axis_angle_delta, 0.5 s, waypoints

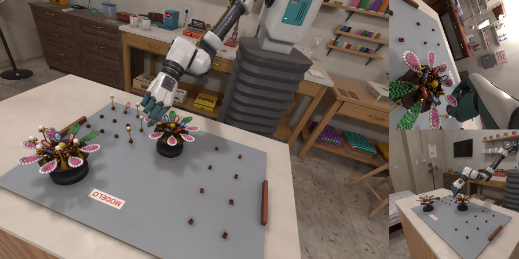R 535 -466 121, 13 -42 -90, 99 15 7, 11, tips 15 28 125, 15 65 126, 6 43 71, -9 41 63, -21 39 57. Base. Camera 1015 -361 475, -80 5 -60, -7 98 16

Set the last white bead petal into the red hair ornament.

position: -0.1 -0.1 -0.6; rotation: -0.95 0.30 0.00 0.5; gripper: 0.0; thumb: 0.0 0.4 -0.1; index: 0.0 -0.5 -0.1; middle: 0.0 0.0 0.0; ring: 0.0 0.0 0.1; little: 0.0 0.0 0.0
base: 0.0 0.0 0.0
